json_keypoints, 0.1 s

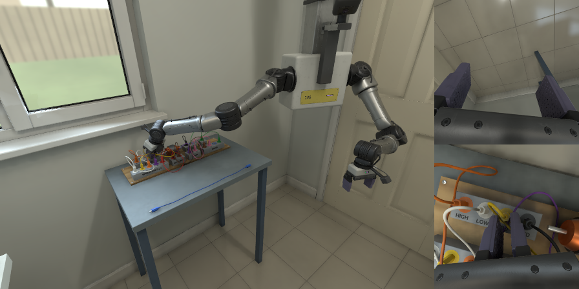R 106 -902 873, -39 -41 -83, -78 62 6, 14. L 449 8 766, 0 0 -100, 0 -100 0, 94. Base. Camera 1133 -692 1371, -90 12 -43, 15 99 -5
{"right": {"points": [152.9, -853.2, 972.0, 119.6, -913.0, 871.9, 93.0, -891.7, 873.9]}, "left": {"points": [448.6, 8.1, 885.6, 448.6, -48.9, 765.6, 448.6, 65.1, 765.6]}, "base": [0.0, 0.0, 0.000]}

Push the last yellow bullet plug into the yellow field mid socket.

{"right": {"points": [152.5, -853.3, 972.0, 120.7, -913.8, 871.6, 91.5, -890.5, 873.7]}, "left": {"points": [448.6, 8.3, 885.5, 448.5, -48.7, 765.5, 448.5, 65.3, 765.5]}, "base": [-0.1, -0.1, 0.001]}
